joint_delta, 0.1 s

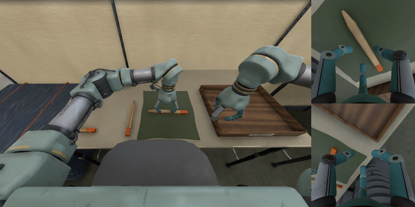R joints 100 64 -90 132 -119 115 30, 357 -286 142, 0 0 -100, -100 0 0, 47, tips 0 -32 147, 27 16 146, -27 16 146. L joints 82 5 -83 91 -139 119 42, 458 -60 62, 0 0 -100, 100 -6 0, 57, tips 0 37 147, 32 -18 147, -32 -18 146. Torso joints 277. Base. Head 0 50. Camera 103 -3 528, 64 0 -77, 0 -100 0

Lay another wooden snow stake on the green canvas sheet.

R500500500500500500500501t500500500i500500500m500500500 L525558490562538489398501t500500500i500500500m500500500 B500500500
